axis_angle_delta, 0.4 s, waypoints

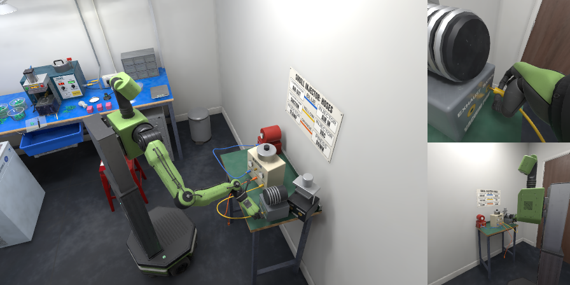R 393 -653 838, 36 -30 -88, -29 -94 20, 3, tips 19 33 107, 19 57 107, 7 45 62, -10 44 56. Base. Camera -265 -1254 2131, 42 63 -65, 79 -60 -7

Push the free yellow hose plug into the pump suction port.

position: -0.2 0.4 -0.1; rotation: 0.16 0.89 -0.43 7.3; gripper: 0.0; thumb: 0.0 0.9 -0.4; index: 0.1 -0.9 -0.5; middle: 0.0 0.0 0.0; ring: 0.0 0.0 0.0
base: 0.0 0.0 0.0
